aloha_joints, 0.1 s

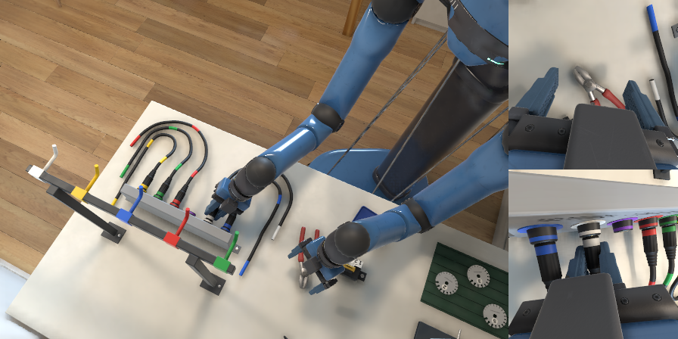R joints -18 23 94 -17 -80 -27, 675 -90 855, 64 -10 -76, 49 -71 50, 21. L joints -4 13 120 0 -109 5, 544 179 875, 40 -4 -91, -1 -100 4, 94. Torso joints 571. Camera 721 246 1890, -19 -35 -92, -87 50 -1
[-0.078, 0.227, 2.096, 0.004, -1.906, 0.081, 1.00, -0.314, 0.403, 1.635, -0.301, -1.403, -0.471, 0.22, 0.571]

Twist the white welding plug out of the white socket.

[-0.079, 0.227, 2.097, 0.003, -1.906, 0.081, 1.00, -0.376, 0.355, 1.635, -0.501, -1.297, -0.463, 0.00, 0.571]
